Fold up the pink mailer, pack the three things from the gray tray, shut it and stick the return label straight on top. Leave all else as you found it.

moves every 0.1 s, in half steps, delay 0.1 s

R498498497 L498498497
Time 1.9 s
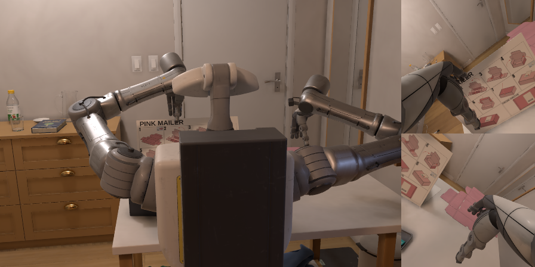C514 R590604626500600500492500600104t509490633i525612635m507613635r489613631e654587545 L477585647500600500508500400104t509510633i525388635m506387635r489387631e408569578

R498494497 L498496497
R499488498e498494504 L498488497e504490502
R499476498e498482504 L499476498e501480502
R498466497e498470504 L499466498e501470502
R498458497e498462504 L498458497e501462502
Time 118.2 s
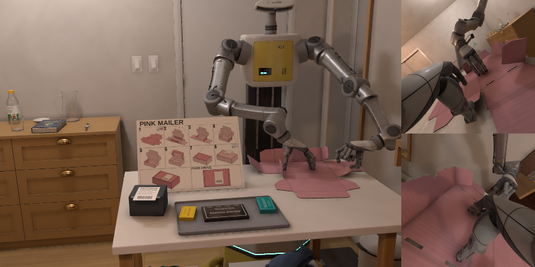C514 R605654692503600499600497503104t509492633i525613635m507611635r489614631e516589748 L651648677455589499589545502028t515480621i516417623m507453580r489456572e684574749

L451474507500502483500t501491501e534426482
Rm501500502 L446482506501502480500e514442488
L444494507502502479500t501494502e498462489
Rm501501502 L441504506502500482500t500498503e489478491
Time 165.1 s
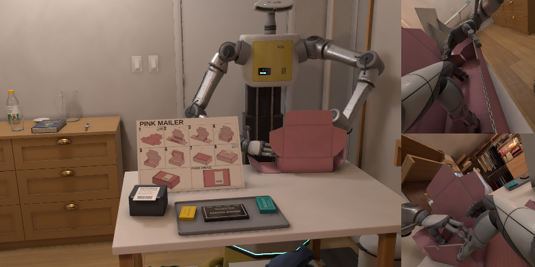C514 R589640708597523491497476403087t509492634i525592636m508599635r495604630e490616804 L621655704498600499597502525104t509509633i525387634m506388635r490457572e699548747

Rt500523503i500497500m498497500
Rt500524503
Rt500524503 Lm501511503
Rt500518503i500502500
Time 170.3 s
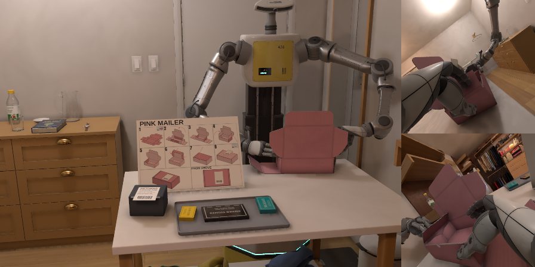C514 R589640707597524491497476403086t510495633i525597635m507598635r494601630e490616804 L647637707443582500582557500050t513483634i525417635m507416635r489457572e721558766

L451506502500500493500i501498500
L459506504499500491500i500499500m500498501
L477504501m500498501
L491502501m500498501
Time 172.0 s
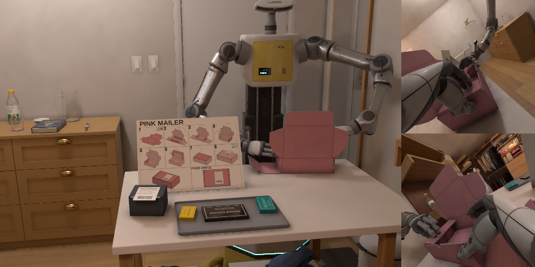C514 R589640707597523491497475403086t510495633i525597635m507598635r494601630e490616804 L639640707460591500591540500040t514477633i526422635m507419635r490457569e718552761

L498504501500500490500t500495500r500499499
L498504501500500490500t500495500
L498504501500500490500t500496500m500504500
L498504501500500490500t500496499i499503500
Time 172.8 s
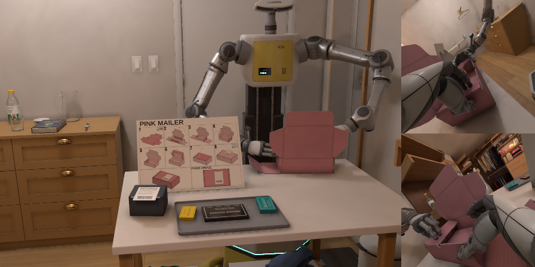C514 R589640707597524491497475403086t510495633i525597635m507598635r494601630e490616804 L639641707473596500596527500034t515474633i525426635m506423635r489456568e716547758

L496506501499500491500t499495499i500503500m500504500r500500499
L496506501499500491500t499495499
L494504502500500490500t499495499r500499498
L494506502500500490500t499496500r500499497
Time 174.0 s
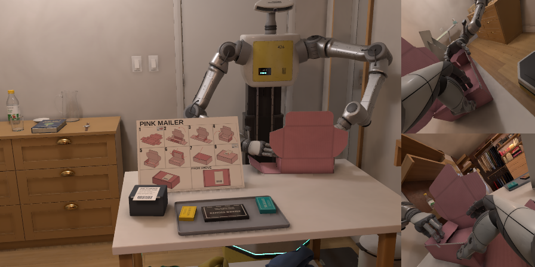C514 R589640707597523491497475403086t510495633i525597635m507598635r494601630e490616804 L638644707493600500600507500033t514475634i526427635m507425635r490456567e709538751

Lr500500502
Rr496494501 Lt500496499
R498512501i500501500m499501500 Lt500491499i500502500m500502500
R497514499t501504501i500503500m499502500r496498501 Lt500492499r500500499
Rt501506501i500503500m499503500r496500501 L502502499501502509500t500493499
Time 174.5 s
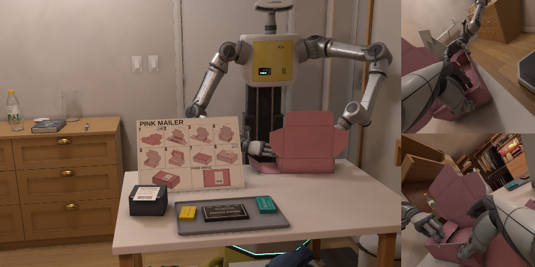C514 R589640707597524491497476403087t510495633i525598635m507598635r494601630e490616804 L638644707493600500600507501031t515474634i526427635m507425635r489456570e709538751

R497514499 L503502498501502519500t500492498i499503499m500504499r500500498
Rt500504501i500498500m499499500r494498501 L507504495500502524500t500490498i499504499
Rt500508502i500495501m499497500r494493501 L508504494500502529500t500490498i499505499m500504499r500500498
Rt500514502i500492501m499495500r494490501 L509506492502504530500t499490498
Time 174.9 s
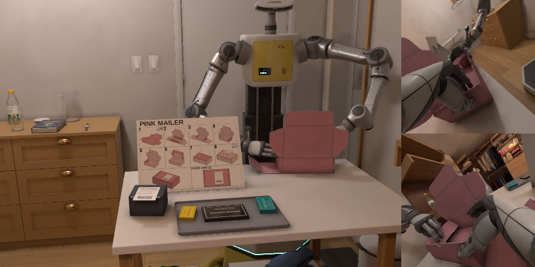C514 R589640707597524491497476403087t510496634i525599635m508600635r494604630e490616804 L639644706480598500598520499027t515471633i525428635m507427635r490456568e712544754

Rt500519501i500491500m499494499 L506506491500502532500t499489498i500506499m500504499r500500498
Rt500521501i500492500 L506506491500502532500t499490498i500507499m500504499
Rt500516501i500496500m499497500 L507506493500502532500t498489497i499508498m500505498r500499498
Rt499506499i500496500m499495501r497494501 L507506495500502529500t498490497i499508498m500506498r500499498
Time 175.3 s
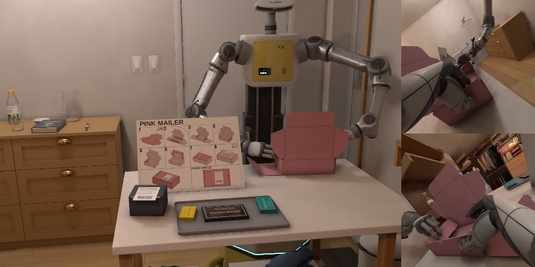C514 R589641707597524491497477403060t512514636i525588636m507594635r491595631e490616804 L640645704457590502590543497018t516464632i526430635m507430634r490456565e714558760

Rt499499498i500499499r498492501 L506510498500502524500t497494498i499507498m500504499r500499497
Rt499497498r498492500 L503518501500502514500t496499500i500505499m500502500
Rt498493499i500510500m500503500r498501501 L500526500t495503501i500503499m500500501r499499497
Rt500498500i500503500m501500500r499500500 L497528499500500493500t496505502i500503500m500499501r499499499
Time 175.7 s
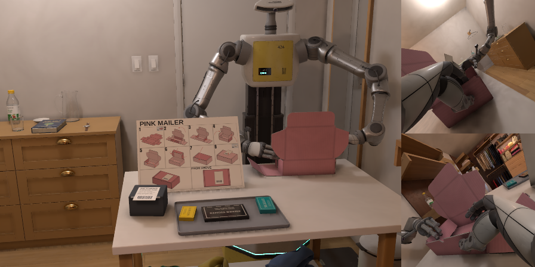C514 R589641707597524491497478403062t512512634i525589635m506590636r490590631e490616804 L641647704447585503585553496018t516463632i526429635m507430635r489454562e712565761

Rt499496500i500504500m500503500r499504500 L497520502500500486500t497504501i499503499r500500501
Rt499495500i500504500m500505500r498507500 L497520502500500483500t499503501i499503500r501501503e491486487
Rt499491500i500509500m500509500r498511500 Lt499504501i499500500m500499500r501503511e490494490
Ri500508500m500508500r498512499 Lr500503512
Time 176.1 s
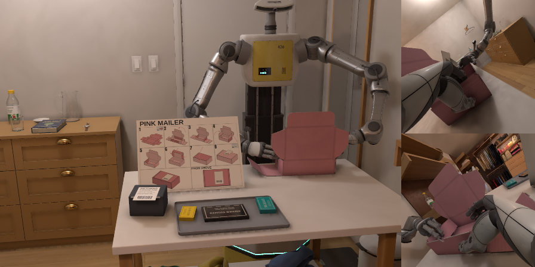C514 R589641708597524491497478403075t511505634i525597636m506596636r490596632e490616804 L641648703454589500589546496024t515468634i526428636m507429635r489455563e713562760

Rr497511499 Li500500499m500499500r500501511
Rt500498500 Lr500500507
Lr500499505
Rr498500500 Li500502499r500499503
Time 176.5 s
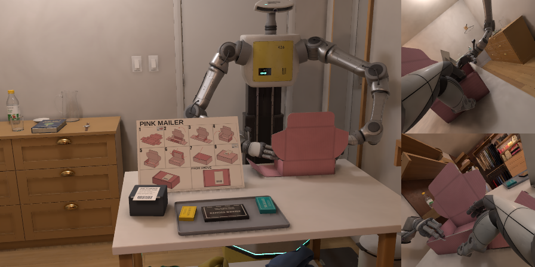C514 R589641707597524491497478403084t510501634i525601635m506601636r489606631e490617804 L641649703454589500589546496028t515470634i526426635m507427635r489457573e713562760

R498500501500500500500r498499500 L498498501500500500500i500503499
Rr498498500
Rr498498500 Lm500501500r500500501
Rr498498501 Li499504500
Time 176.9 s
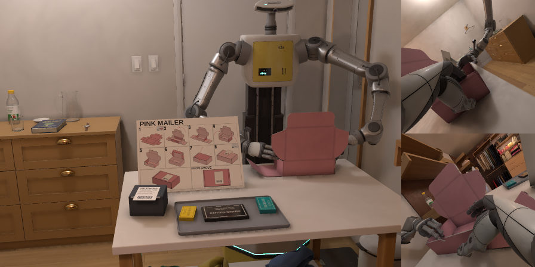C514 R589641707597524491496477403084t510501634i525601635m506601636r488605631e490617805 L641649703453588499588547496028t515471634i526426635m507427635r489457575e713562760

Rr498498501
Rr499498501 Li499504500r500500499
Rr501498500 L498504504502502496500
R500498500502498499500r502499500 L496510505504502488500r499500498
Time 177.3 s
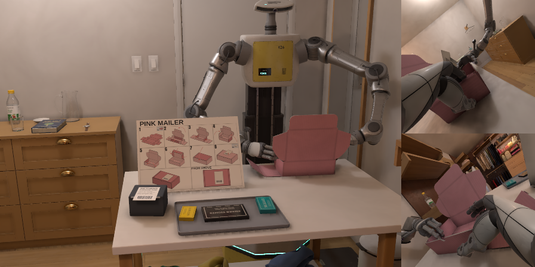C514 R589642707597524491496478403084t510501634i525601635m506601636r487603632e490617805 L641648703453588500588547496027t515471634i525427636m507428636r490457574e713562760

L493516505505502482500i500504499
R500498500502500499500 L492518506502502479500r499500498
L493520507501502477500r500500499
R500500500 L491522508503502476500
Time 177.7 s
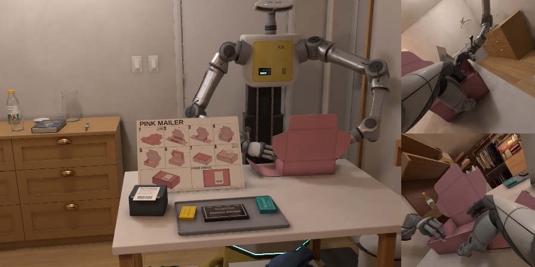C514 R589641707597523492497479402084t510501634i525601635m506601636r489602631e490616803 L641648703463593500593537496026t515471634i526429635m507428635r489457570e712558758

L491522508504502481500
Rr500499500 Li499502499
hold
Lr500500504
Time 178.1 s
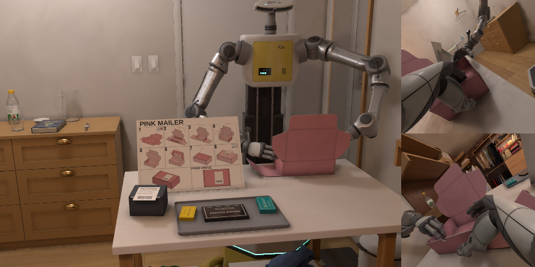C514 R589641707597523492497479402084t510501634i525601635m506601636r489602631e490616803 L641648703471596499596529496026t515471634i525429635m507428635r489457567e712554756

Rr500499500 Li500501500
L496524508507502493500t500497500i500499500m500503500r500499505
L494520509507502488500t501495500m500505500r500499504
L494516509508502483500t501495500i500499500m500505500
L493512507506502481500t501495500i500499500m500501499
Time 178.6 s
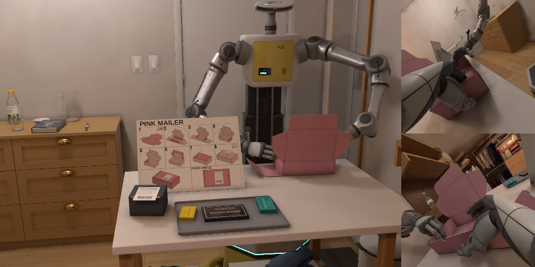C514 R589641707597523492497479402084t510501634i525601635m506601636r489602631e490616803 L641648703473596499596526496023t515468634i525428635m507430636r489457568e712552756

L493510507505502479500t501496500
L496508508504502481500t501496500
L496504508504504481500t501496500i500499500m500501500
L497502507504502481500t501496500m500501500
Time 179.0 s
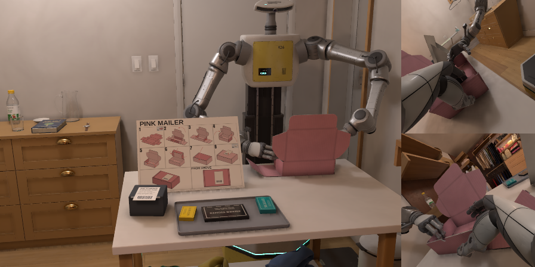C514 R589641707597523492497479402084t510501634i525601635m506601636r489601631e490616804 L641648703485599499599515497018t516463634i525427635m507429635r489457568e710546753

L497498507504502481500t501496500m500501500
L499496506502502482500t501497500i500499500
L501496504501502484500t501497500
Lt500497500
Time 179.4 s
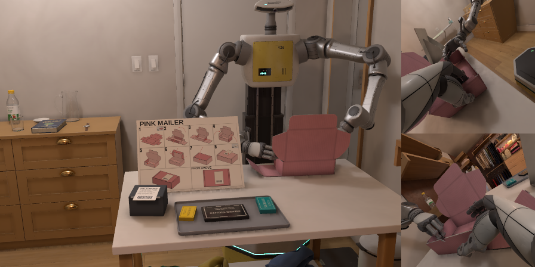C514 R589641707597523492497479402084t510501634i525601635m506601636r489601631e490616804 L641647703497600500600503496015t517458634i525426635m507429636r489457571e706540749

L501496502501500497500t501492497i500504499m500506498r500500499
Lt502481492i499510498m499511496r500500497
Lt503472486i499514496m499516493
Lt502475488r500500497
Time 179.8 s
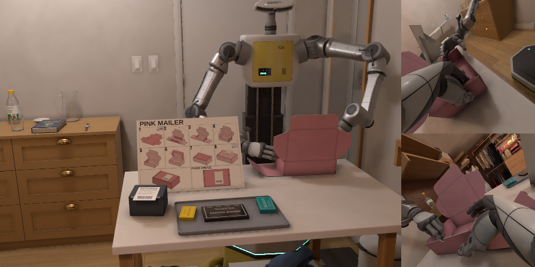C514 R589641707597523492497479402084t510501634i525601635m506601636r489601631e490616804 L641647704501600501600499495005t518453633i525430634m507433635r489456569e705537748

Lt502476488i499510497m499513494r500500497
L499498503t502477489m499512495
L501498504t502477488r500499497
Lt501477488r500499497
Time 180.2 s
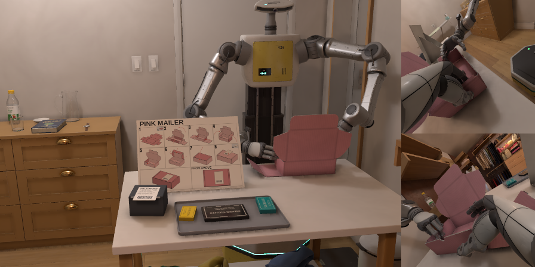C514 R589641707597523492497479402084t510501634i525601635m506601636r489601631e490616804 L641647704501600501600499495003t518452632i525431634m506433634r489456566e705537748

L499498503t501477489m500513495r500499497
Lt501477489r500499497
Lt501477489i498511497r500499497
Lt501477489
